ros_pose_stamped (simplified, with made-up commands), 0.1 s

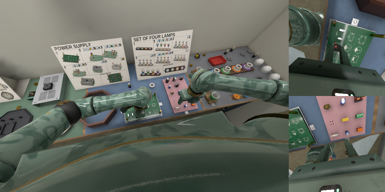R 274 -288 112, 0 0 -100, -1 -100 0, 49. L 288 -4 46, 0 18 -98, 100 1 0, 19. Base. Camera 101 -13 628, 44 -9 -89, -21 -98 0
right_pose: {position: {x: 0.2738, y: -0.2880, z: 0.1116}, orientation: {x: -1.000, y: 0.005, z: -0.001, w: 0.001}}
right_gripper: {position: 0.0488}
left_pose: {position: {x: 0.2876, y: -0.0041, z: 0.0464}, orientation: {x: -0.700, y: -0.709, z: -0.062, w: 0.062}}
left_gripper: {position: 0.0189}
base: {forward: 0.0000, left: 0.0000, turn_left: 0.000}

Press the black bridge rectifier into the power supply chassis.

left_pose: {position: {x: 0.2879, y: -0.0043, z: 0.0381}, orientation: {x: -0.700, y: -0.709, z: -0.062, w: 0.062}}
left_gripper: {position: 0.0089}
base: {forward: 0.0000, left: -0.0001, turn_left: 0.000}
